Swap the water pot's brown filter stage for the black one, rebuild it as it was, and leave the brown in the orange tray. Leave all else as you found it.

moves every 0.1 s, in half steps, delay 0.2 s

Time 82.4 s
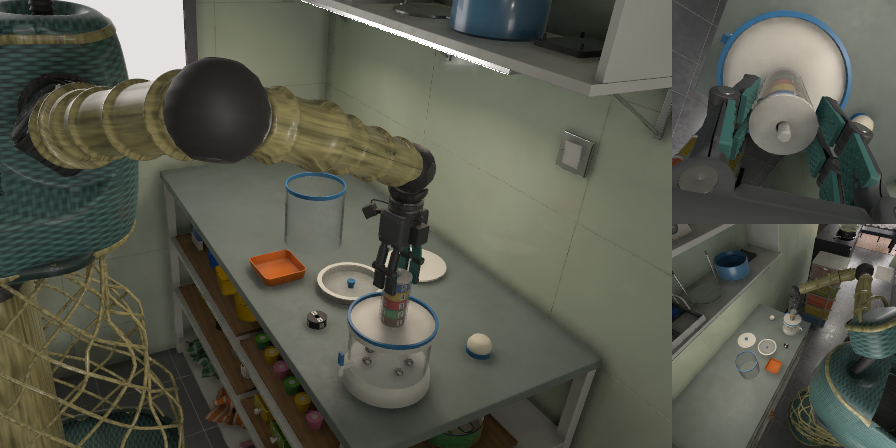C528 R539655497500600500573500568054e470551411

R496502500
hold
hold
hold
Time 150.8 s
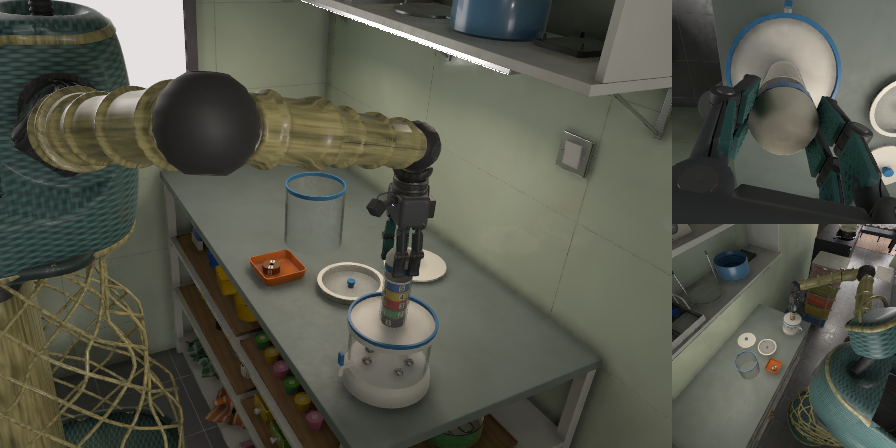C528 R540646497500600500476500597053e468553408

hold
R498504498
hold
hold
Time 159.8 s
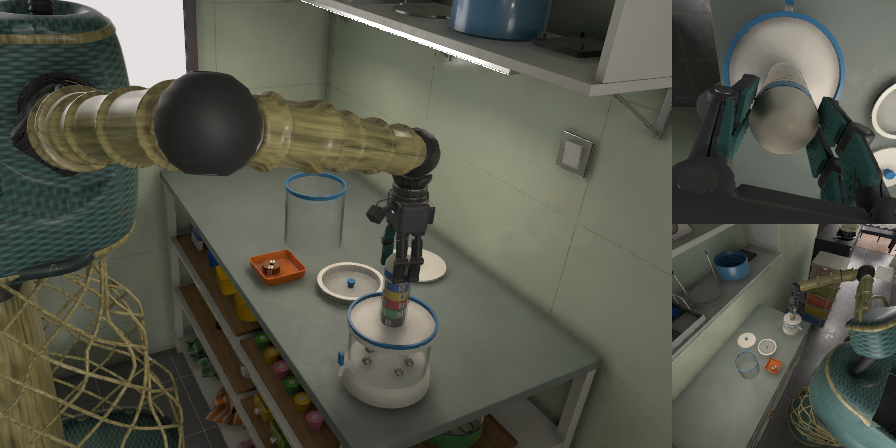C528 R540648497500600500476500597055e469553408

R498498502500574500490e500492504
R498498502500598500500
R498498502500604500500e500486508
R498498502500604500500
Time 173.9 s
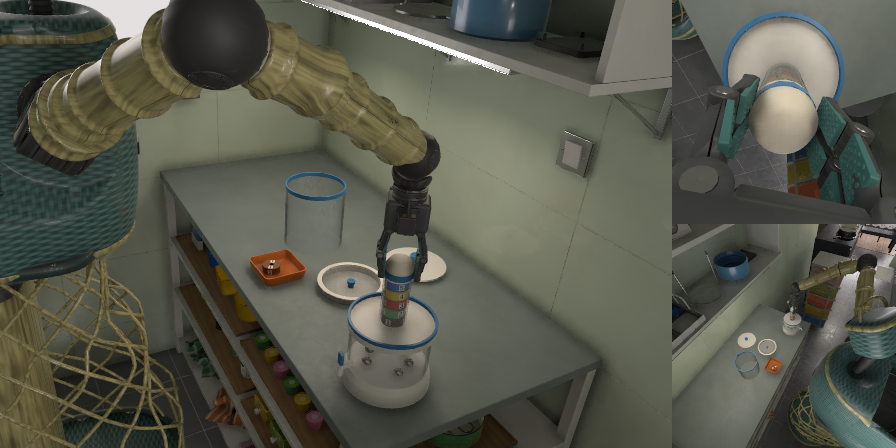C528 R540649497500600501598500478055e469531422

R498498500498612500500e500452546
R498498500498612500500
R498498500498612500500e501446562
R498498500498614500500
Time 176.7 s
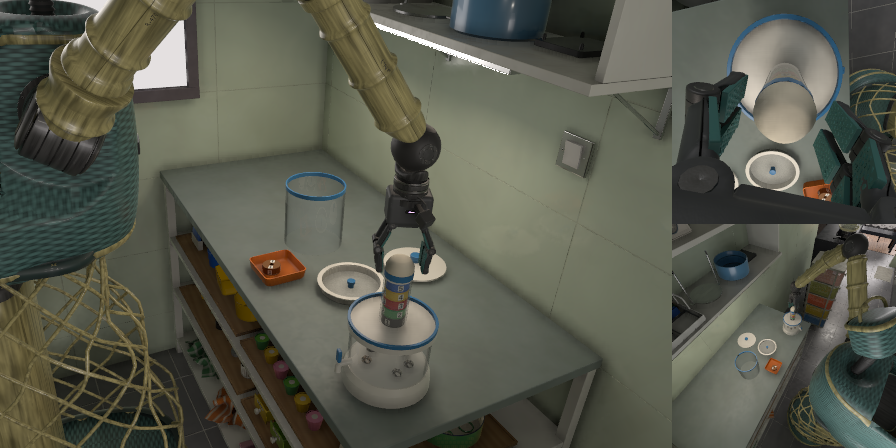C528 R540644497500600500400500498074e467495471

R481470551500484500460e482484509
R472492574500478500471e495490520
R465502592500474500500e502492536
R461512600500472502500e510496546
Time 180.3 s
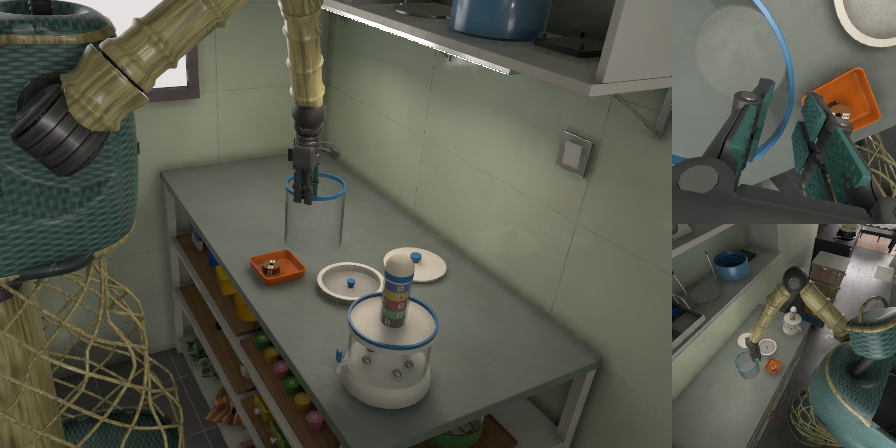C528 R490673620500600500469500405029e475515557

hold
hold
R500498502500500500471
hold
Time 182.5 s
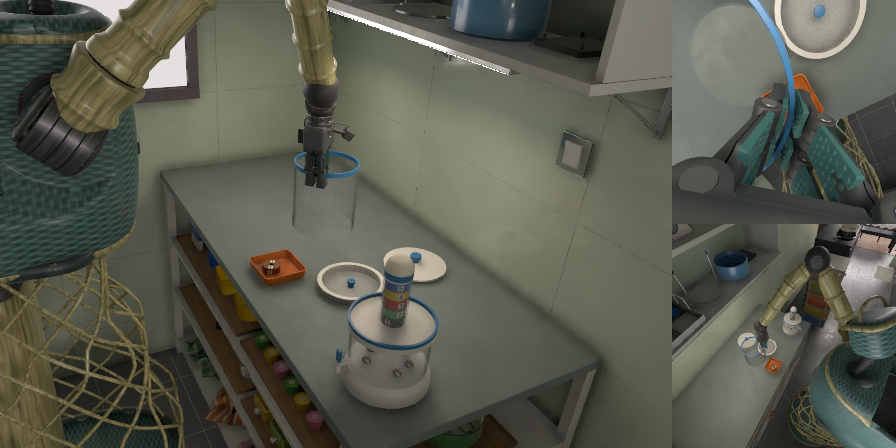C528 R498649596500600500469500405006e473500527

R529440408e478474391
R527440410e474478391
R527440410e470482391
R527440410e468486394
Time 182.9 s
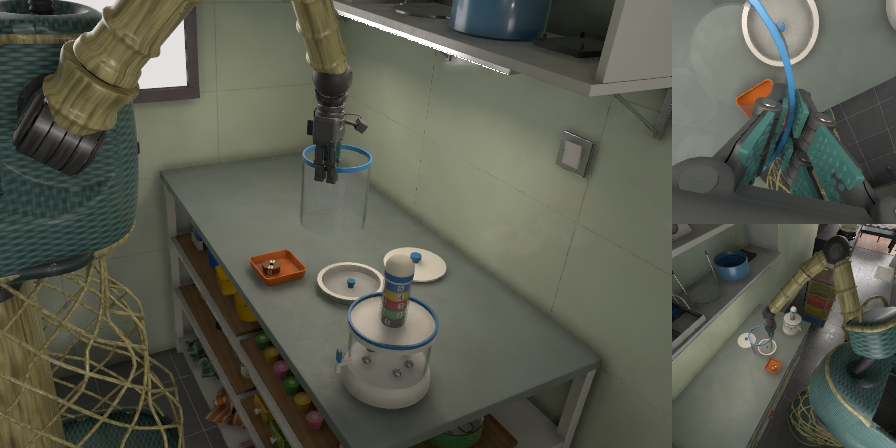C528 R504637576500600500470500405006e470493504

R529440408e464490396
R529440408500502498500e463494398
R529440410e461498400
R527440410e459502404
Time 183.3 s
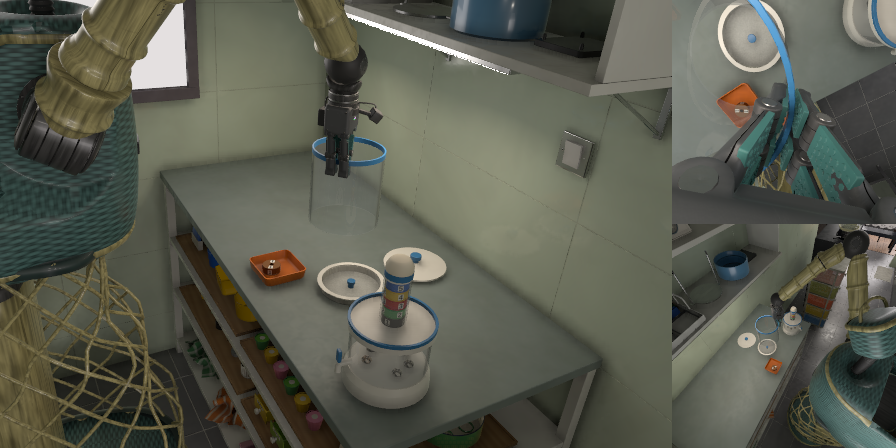C528 R510624556499600500469500405006e463490481

R527440410e457506408
R529440410e455508412
R529440410e454510418
R529440408e456514420
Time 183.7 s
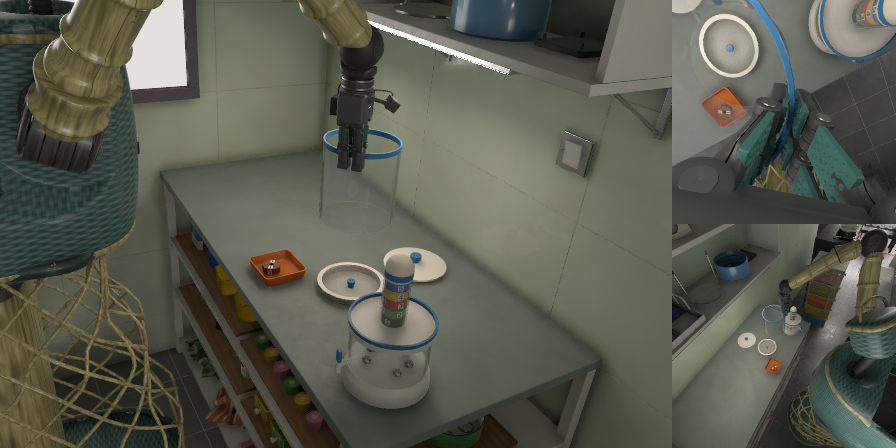C528 R515612537500600500469500405006e454490459

R529444406e458516424
R529452402e460520428
R531462402e466528428
R526474417e483554415
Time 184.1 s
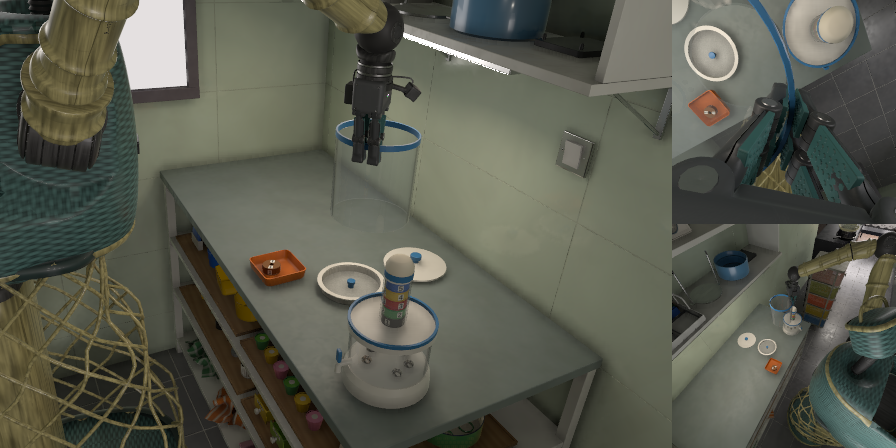C528 R521600517500600500469500405006e445493442

R522486433e505586398
R521492439502500498500e514608391
R524496431e512620393
R526500419504500500500e509630397
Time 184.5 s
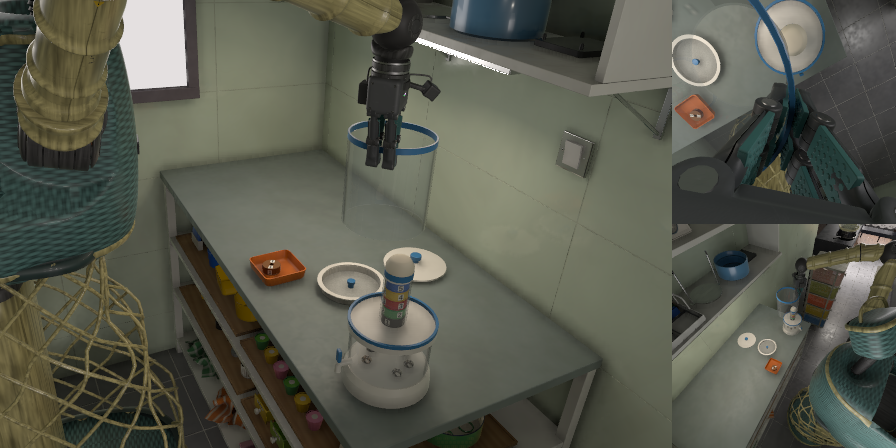C528 R527595500500600500469500405006e442504424

R524512421e507634407
R520532433e510628425
R516552453502500498500e513622441
R509560476e516612457
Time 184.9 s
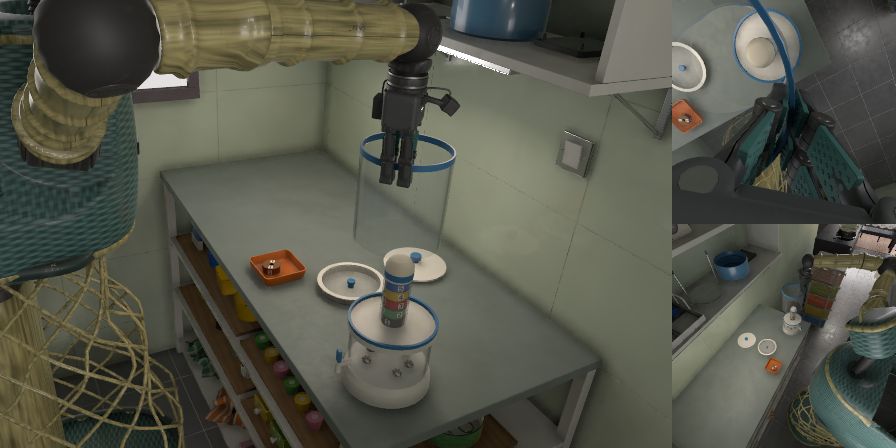C528 R532597483500600502469502405006e444531402

R502564494500500500500e519592473
R500562504496500502500e526566491
R501564512492500502500e528540503
R501574514490500503500e527510513
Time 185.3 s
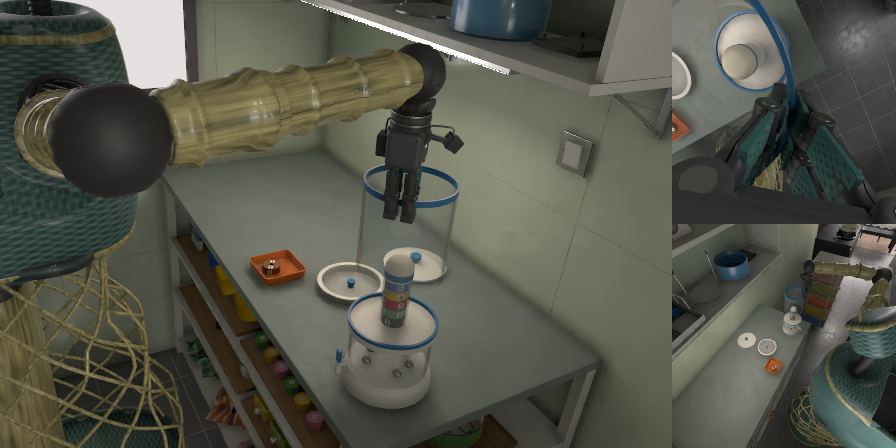C528 R534611478500600501469501405006e448553393

R501574514490500503500e527494519
R499554512492500502500e523494517
R498532508496500502500
R498512502
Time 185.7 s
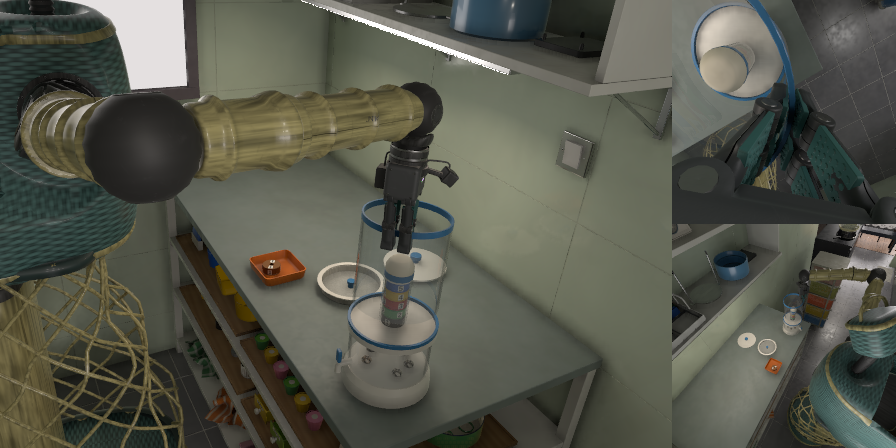C528 R534627480498600492469492405006e454556396

hold
R498498500
hold
hold
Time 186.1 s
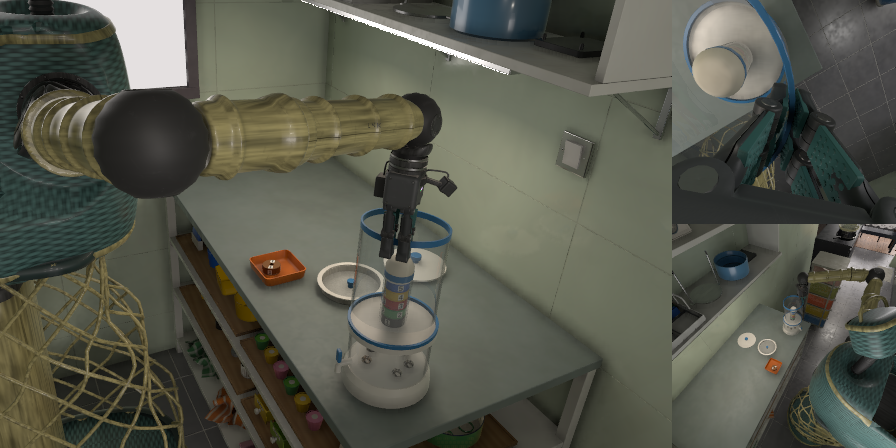C528 R534630480497600491469491405006e456555398

hold
R496494504
hold
hold
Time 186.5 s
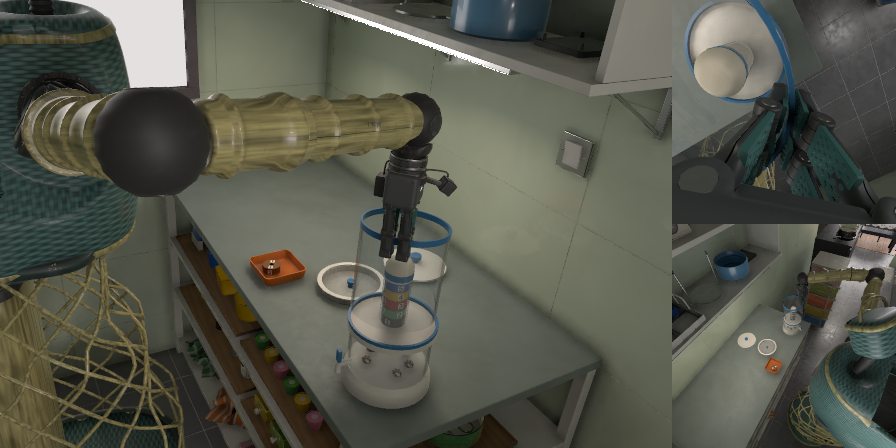C528 R534630481497600491469491405006e456555398

R500508502
R500516502
R500518502
R502512506
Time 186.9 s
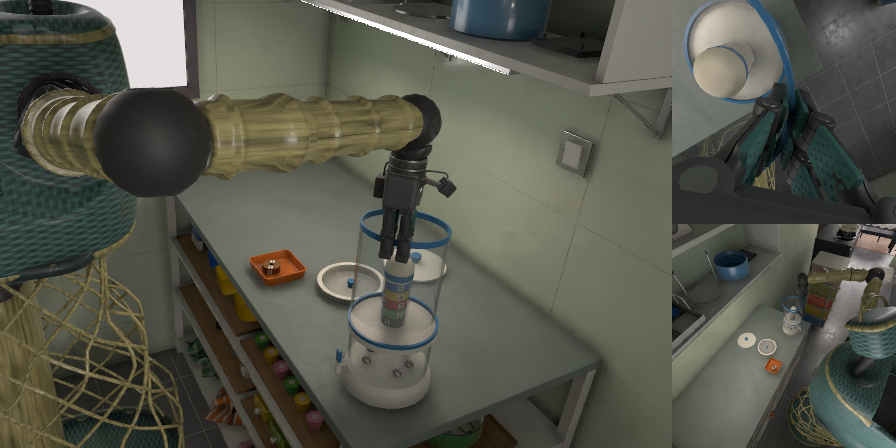C528 R534631481497600491469491405006e456555398

R503506514
R505500520502498498500
R503500518
R501500512506500498500
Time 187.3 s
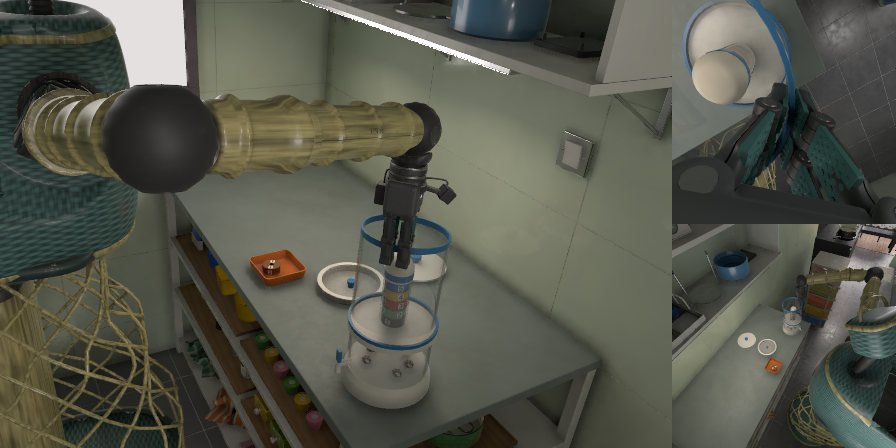C528 R535634482497600491469491405006e458555399

R498506502512500497500
R496510494516500497500
R493514488518500495500
R493514486516500495500
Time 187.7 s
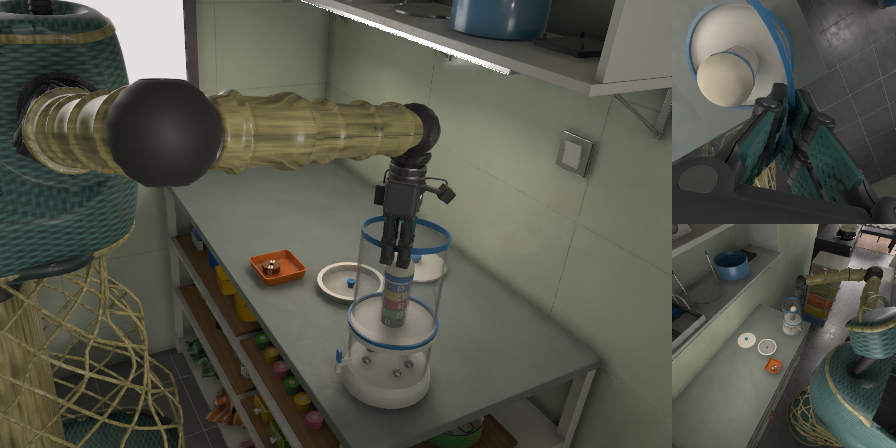C528 R535635483498600492469492405006e459554400

R493512486514500497500
R493512486510500497500
R495508490
R496504494
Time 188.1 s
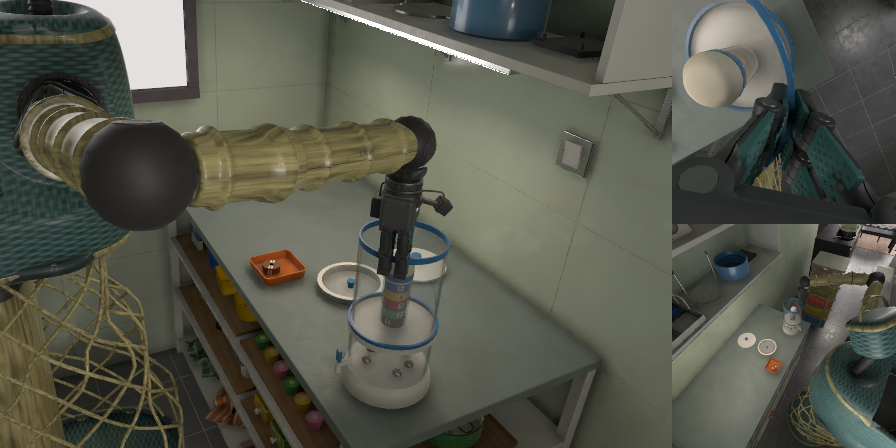C528 R534639479500600500469500405006e454563394

R496500498
R498498500
hold
hold
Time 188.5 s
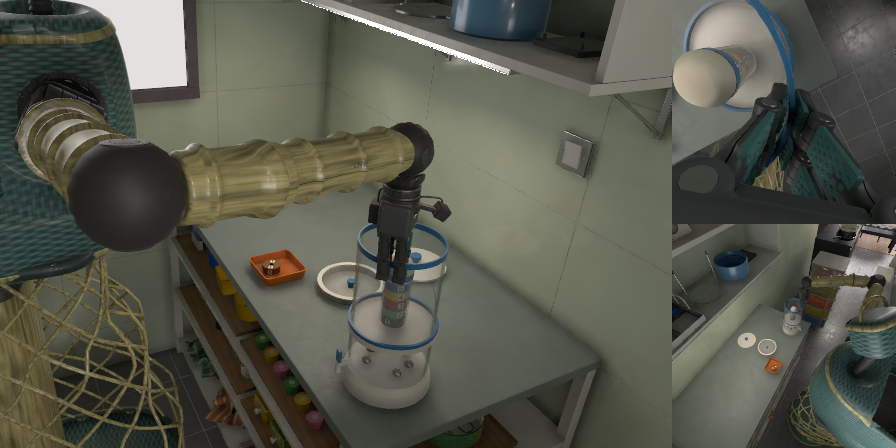C528 R534640478501600502469502405006e451567391

hold
R498498502
R498500502498500500523
hold
hold
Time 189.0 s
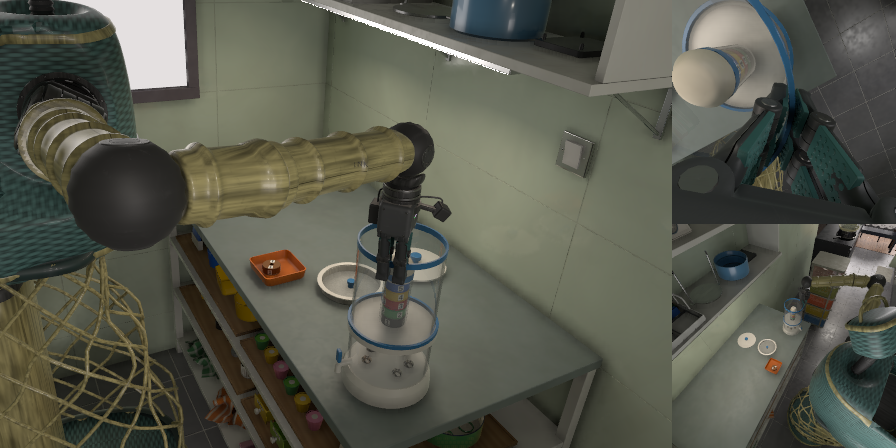C528 R534640478500600501469501405006e451567391

hold
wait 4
R500500500
hold
hold
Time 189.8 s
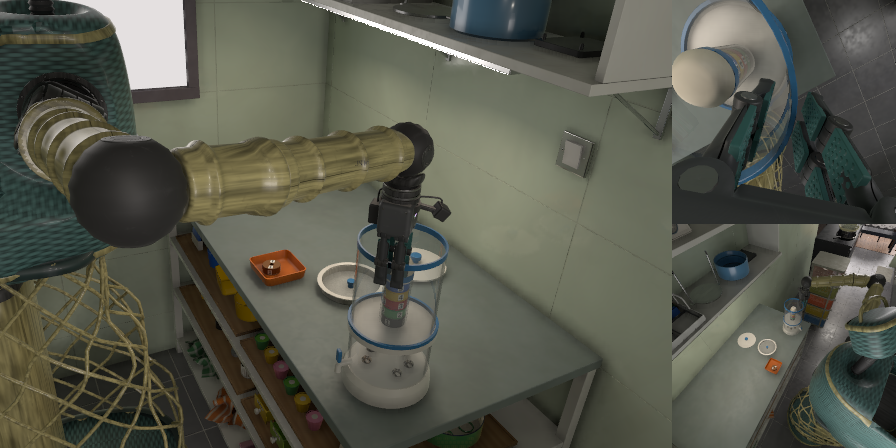C528 R534640478500600501469501405029e451567391

hold
R500476502
R500452502e496492500
R499432510e498486502
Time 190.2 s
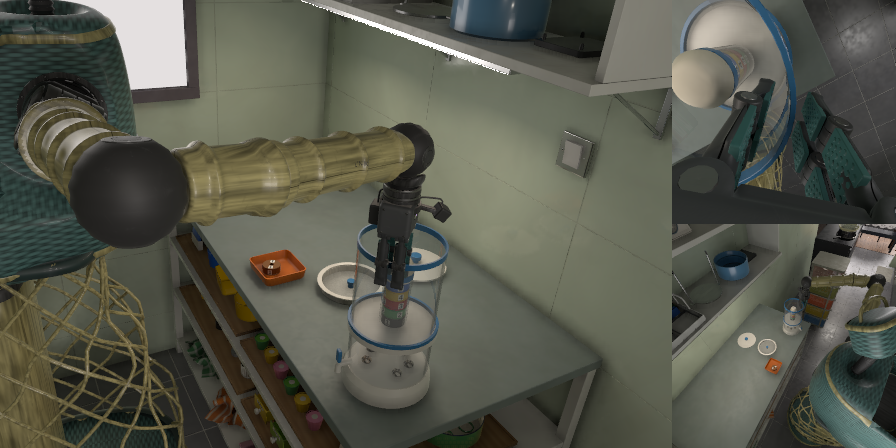C528 R534640478500600501469501405029e451567391

R497430520500500500509
R496446544
R494468570
R491486593
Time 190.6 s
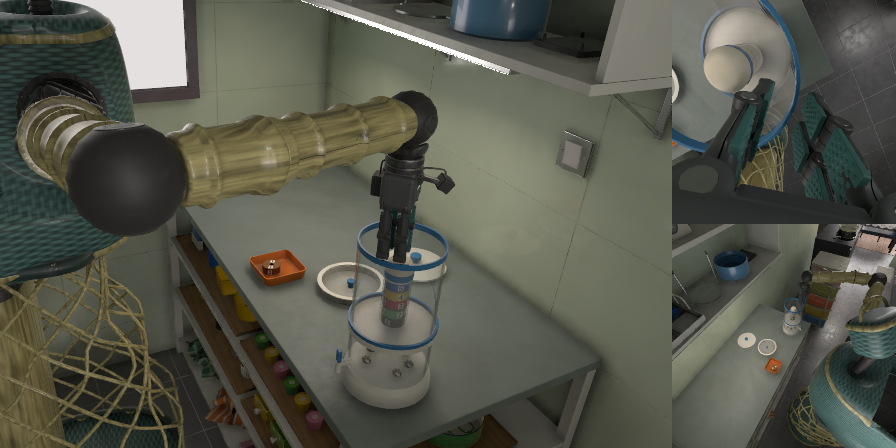C528 R534626480501600501469501405035e451563392

R490496607e552430565
R488500613e556436573
R488500613500500500500e556440579
R488502611e554446581
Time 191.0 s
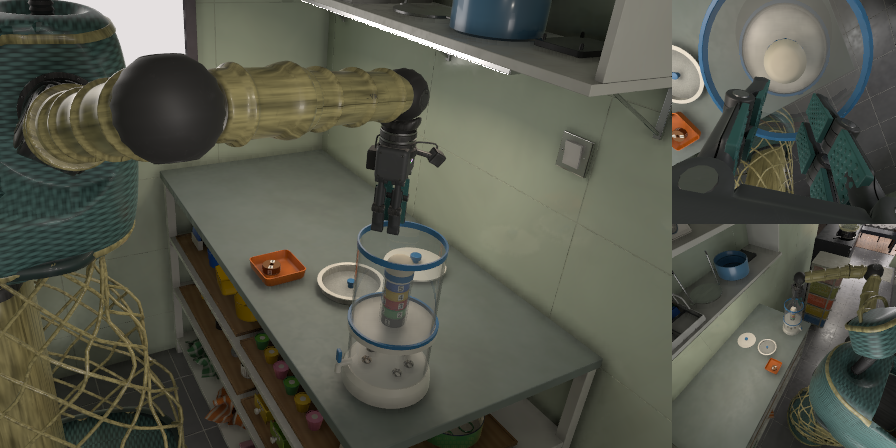C528 R532623500500600500469500405038e460548403

R488508611e555454583
R490522609e555464585
R489540603e557476587
R491562591e556492581
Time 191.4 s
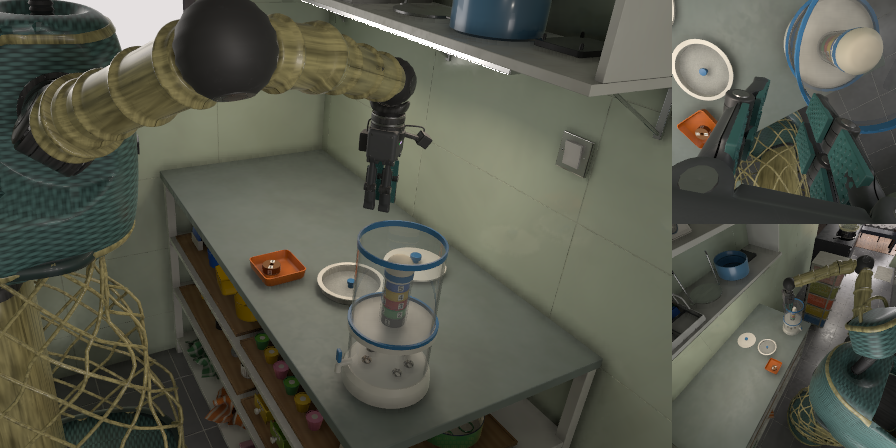C528 R529625524500600499469499405038e472536421

R492576579e554504575
R494588566e554516571
R493594560e552522569
R493596556e550528569
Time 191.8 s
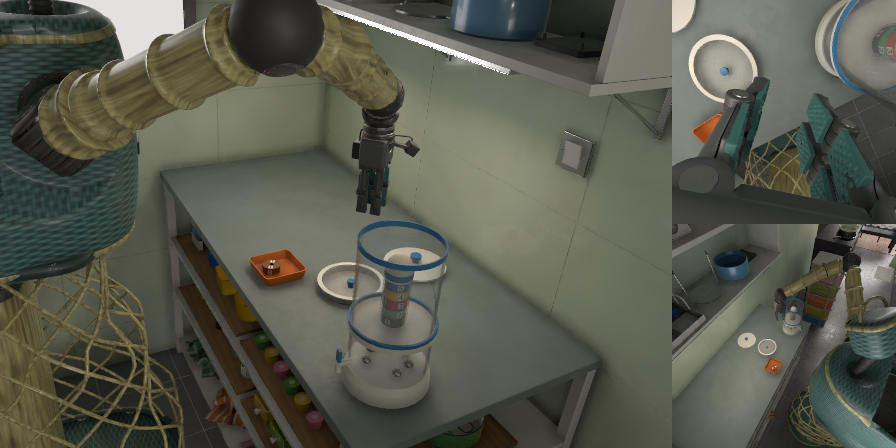C528 R528638543500600499469499405038e484532440

R493596556502498500500e550534573
R495594556e548536574
R495596556e546540576
R493596556e544544578
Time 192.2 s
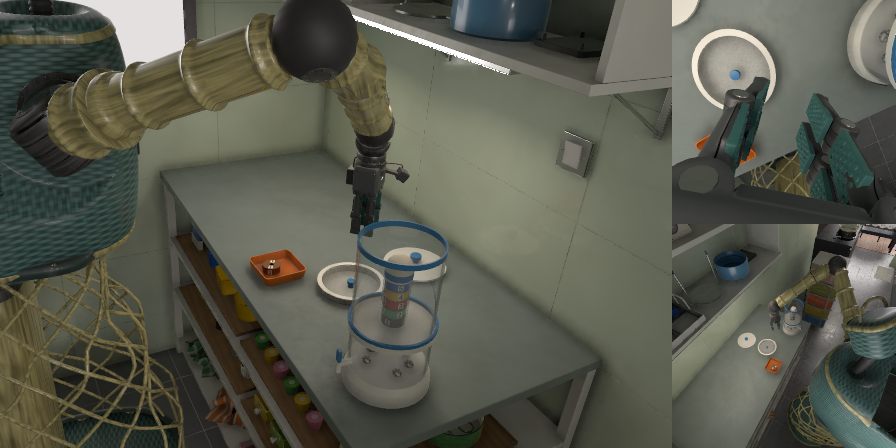C528 R526659555500600499469499405038e495538456

R493596556e540548578
R495596556e538554580
R493596556e534556578
R495588552e528552575
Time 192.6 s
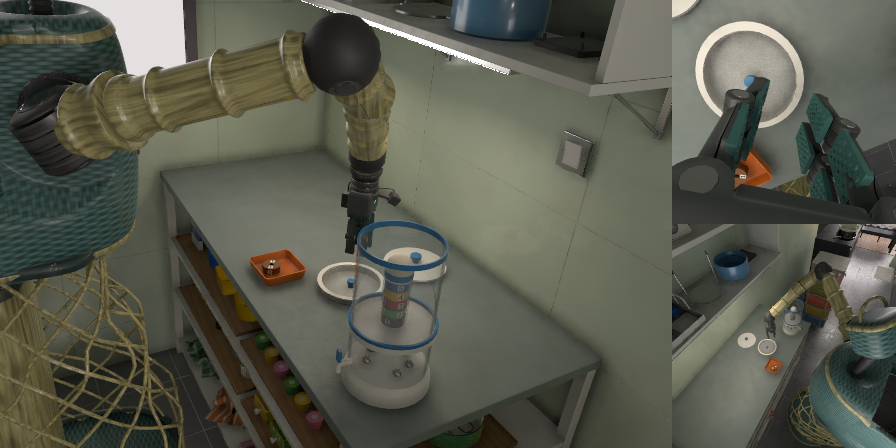C528 R525679568500600499469499405038e505547474

R496580546e523552563
R496560532
R497542518
R500520506
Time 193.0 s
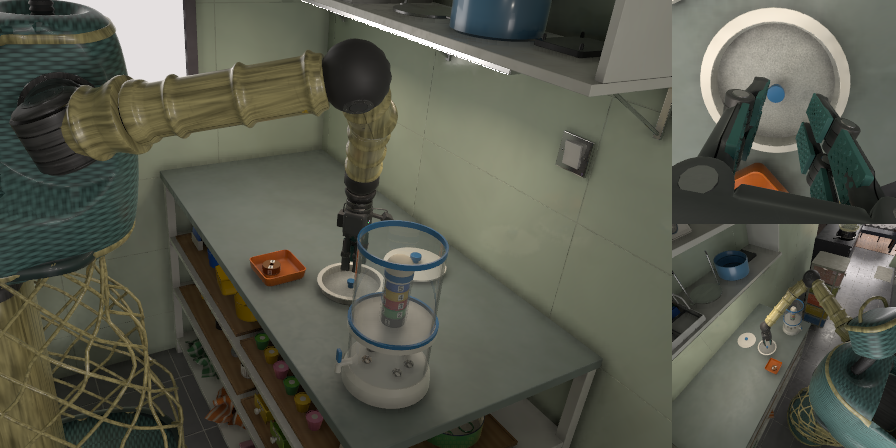C528 R524698579500600499469499405038e511558490

R500506502
R500500500
hold
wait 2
R500500498
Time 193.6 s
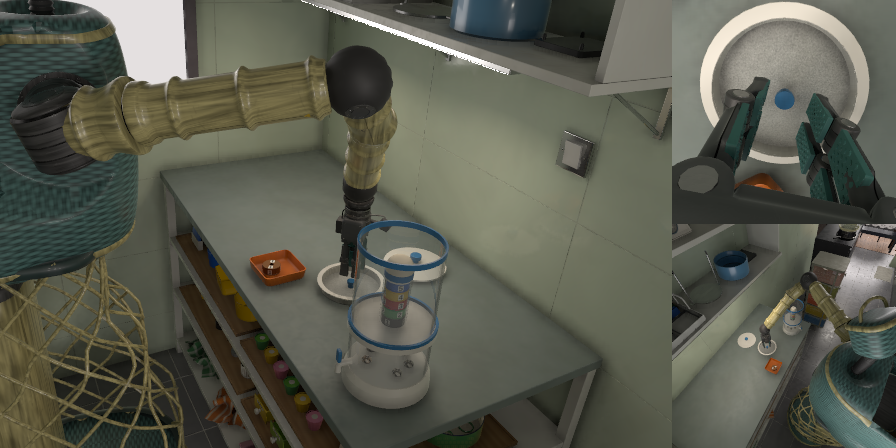C528 R524701580500600500469500405038e513562494

hold
hold
R500500500
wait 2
R500512500
R498526500
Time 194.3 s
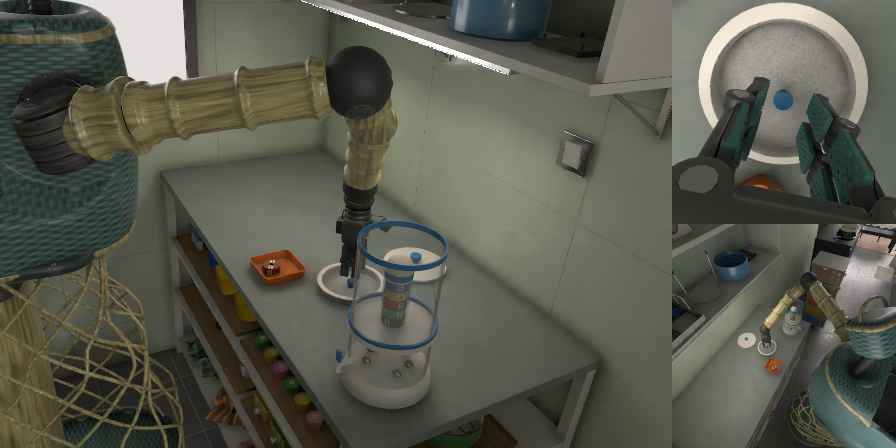C528 R524702580500600500469500405038e513562494

R498538500
R500540502e507530510
R500534502
R498524500
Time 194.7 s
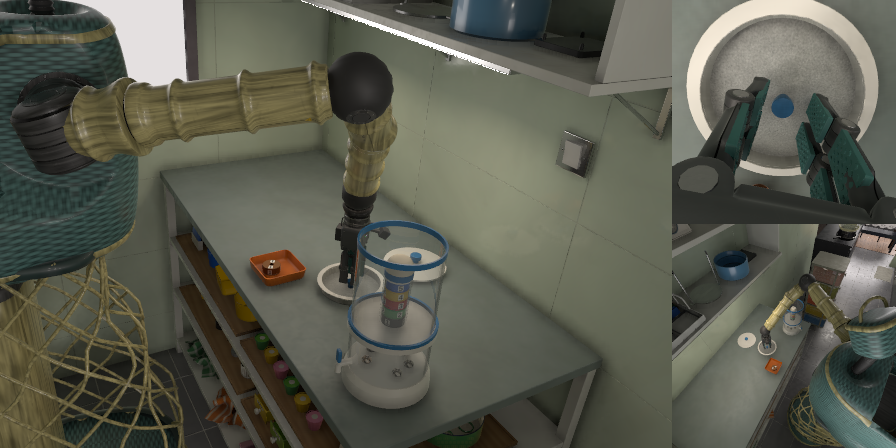C528 R524708580500600500469500405038e513564496

hold
hold
hold
R500500500500500500462
